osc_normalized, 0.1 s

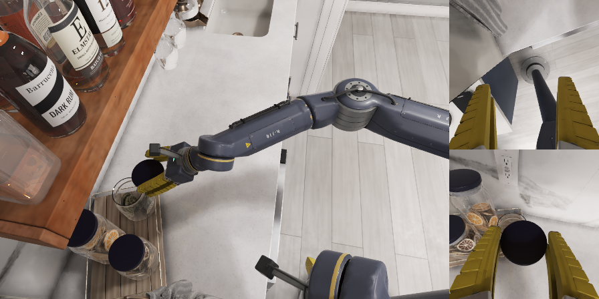R 871 142 196, 73 40 -55, 48 -88 -1, 83. L 391 216 296, 0 0 -100, 15 -99 0, 110. Camera 482 297 894, 31 -40 -86, -84 -54 -5

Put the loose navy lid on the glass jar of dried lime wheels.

[0.059, 0.088, -0.014, -0.004, -0.004, -0.019, -0.40, 0.000, 0.000, 0.000, 0.000, 0.000, 0.000, -1.00]
